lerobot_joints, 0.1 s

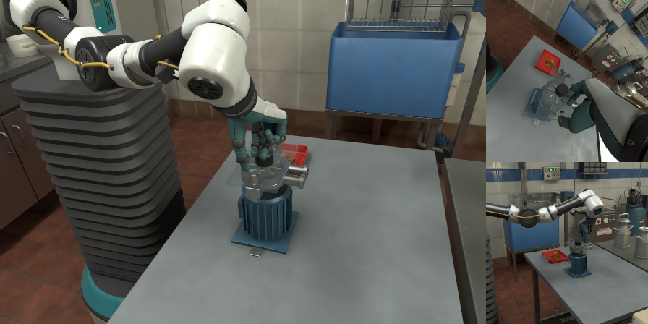R joints 71 25 43 49 -111 -79, 596 -375 224, 0 0 -100, 26 96 0, 28, tips 15 25 124, 24 68 125, 6 69 125, -10 40 66, -22 39 59. Torso joints 340. Base. Camera 754 -887 552, -28 80 -53, 96 29 -6
{"j1.pos": 70.9, "j2.pos": 25.3, "j3.pos": 42.6, "j4.pos": 49.5, "j5.pos": -110.7, "j6.pos": -79.4, "grip.pos": 30, "thumb_x.pos": 14.6, "thumb_y.pos": 25.0, "thumb_z.pos": 124.4, "index_x.pos": 23.9, "index_y.pos": 68.2, "index_z.pos": 125.0, "middle_x.pos": 6.2, "middle_y.pos": 68.6, "middle_z.pos": 125.1, "ring_x.pos": -9.9, "ring_y.pos": 40.3, "ring_z.pos": 65.6, "little_x.pos": -21.5, "little_y.pos": 39.0, "little_z.pos": 59.5, "t1.pos": 340.4, "forward.pos": 0.0, "left.pos": 0.0, "turn_left.pos": 0.0}

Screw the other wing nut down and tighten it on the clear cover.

{"j1.pos": 69.4, "j2.pos": 25.2, "j3.pos": 41.9, "j4.pos": 49.5, "j5.pos": -109.1, "j6.pos": -80.7, "grip.pos": 44, "thumb_x.pos": 14.6, "thumb_y.pos": 17.0, "thumb_z.pos": 124.4, "index_x.pos": 23.9, "index_y.pos": 76.3, "index_z.pos": 125.0, "middle_x.pos": 6.2, "middle_y.pos": 76.6, "middle_z.pos": 125.1, "ring_x.pos": -10.4, "ring_y.pos": 40.3, "ring_z.pos": 65.8, "little_x.pos": -21.1, "little_y.pos": 39.0, "little_z.pos": 59.0, "t1.pos": 340.3, "forward.pos": 0.0, "left.pos": -0.1, "turn_left.pos": 0.0}
